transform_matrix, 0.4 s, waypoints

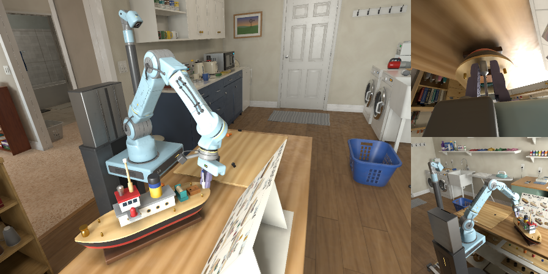R 533 -241 944, -12 -23 -97, 87 -50 1, 17. Base. Camera 840 -836 1390, -40 83 -39, 91 41 -6
matrix: 0.487 0.865 -0.119 0.533 0.835 -0.501 -0.227 -0.241 -0.256 0.011 -0.967 0.944; gripper: 0.017
base: 0.000 0.000 0.000

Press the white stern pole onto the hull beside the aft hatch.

matrix: 0.487 0.865 -0.117 0.533 0.835 -0.501 -0.228 -0.240 -0.256 0.013 -0.967 0.950; gripper: 0.021
